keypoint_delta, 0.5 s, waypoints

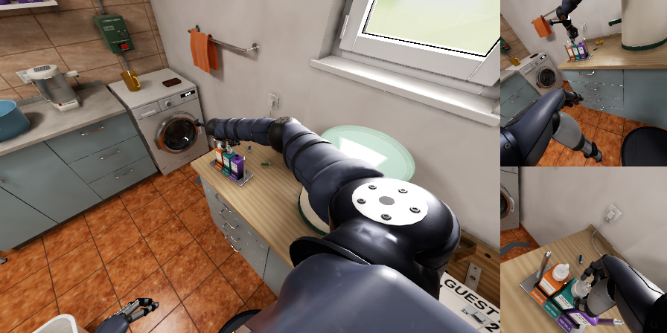R -104 617 695, -6 100 3, 47 0 88, 22, tips 14 20 124, 17 71 125, 6 44 69, -10 41 62, -21 40 56. L -262 629 18, 33 94 7, -7 10 -99, 96, tips 15 12 123, 21 -106 124, 4 -106 125, -13 -107 122, -28 -104 102. Base. Head -44 47. Camera 776, 0 73 68, 100 0 0

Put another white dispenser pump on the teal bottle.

R500500500511500520490500481t488517500i512484498m500500499r500500500l500500500 L500500500 B500500500
